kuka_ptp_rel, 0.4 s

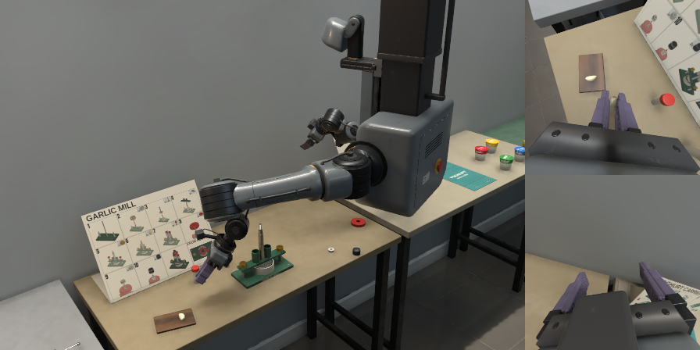R joints 20 49 -29 134 23 -100 3, 514 -338 1140, 71 -40 -58, -3 -84 54, 94. L joints 89 54 -119 112 -74 -48 10, 469 397 925, 41 45 -79, 64 -76 -10, 15. Torso joints 480. Base. Camera -520 1369 1919, 54 -72 -43, -81 -58 -4

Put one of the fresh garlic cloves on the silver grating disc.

R: PTP_REL {A1 0.12, A2 -0.09, A3 0.08, A4 0.04, A5 -0.01, A6 -0.18, A7 -0.14}
L: PTP_REL {A1 4.14, A2 4.82, A3 -9.74, A4 9.96, A5 22.54, A6 -14.05, A7 -27.46}
L: GRIP(12.7)
SET_torso({t1 -1.2})
